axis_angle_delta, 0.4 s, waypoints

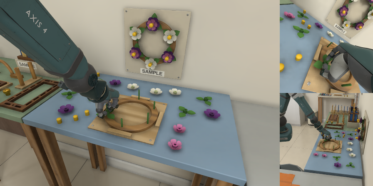R 489 -192 17, 6 8 -100, 83 -56 1, 3, tips 18 33 106, 18 60 108, 6 44 66. Base. Camera -1 -280 407, 85 -4 -52, -4 -100 2

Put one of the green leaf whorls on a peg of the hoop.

position: 0.0 0.0 0.0; gripper: 0.8; thumb: 0.0 -0.3 0.0; index: 0.0 0.3 0.0; middle: 0.0 0.0 0.0
base: 0.0 0.0 0.0
